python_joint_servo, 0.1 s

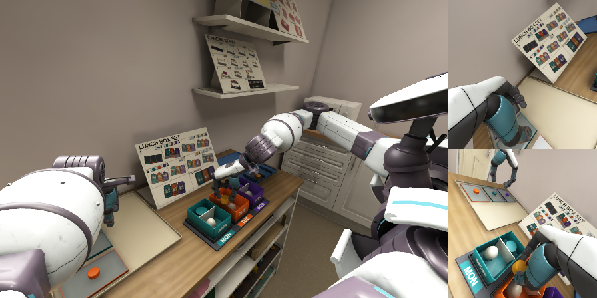R joints 126 34 -99 128 57 -75 75, 593 42 129, 0 -7 -100, 91 42 -3, 14, tips 22 34 154, 23 83 155, 9 54 84. L joints 135 72 -109 102 90 -50 7, 755 410 154, 0 0 -100, -92 39 0, 43, tips 22 -26 153, 34 -90 155, 9 -90 154. Torso joints 421. Base. Camera 178 552 628, 60 -69 -41, -73 -68 7
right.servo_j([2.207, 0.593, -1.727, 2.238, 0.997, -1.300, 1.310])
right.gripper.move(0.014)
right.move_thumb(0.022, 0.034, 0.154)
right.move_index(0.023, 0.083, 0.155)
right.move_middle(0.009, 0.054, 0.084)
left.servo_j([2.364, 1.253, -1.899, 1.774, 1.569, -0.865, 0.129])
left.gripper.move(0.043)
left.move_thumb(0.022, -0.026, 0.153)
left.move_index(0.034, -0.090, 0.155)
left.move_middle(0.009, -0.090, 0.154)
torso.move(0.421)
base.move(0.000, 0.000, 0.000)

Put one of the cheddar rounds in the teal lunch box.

right.servo_j([2.186, 0.522, -1.722, 2.217, 0.975, -1.324, 1.357])
right.gripper.move(0.000)
right.move_thumb(0.022, 0.041, 0.152)
right.move_index(0.024, 0.076, 0.154)
right.move_middle(0.009, 0.054, 0.083)
left.servo_j([2.361, 1.252, -1.901, 1.774, 1.567, -0.862, 0.131])
left.gripper.move(0.044)
left.move_index(0.034, -0.090, 0.154)
torso.move(0.422)
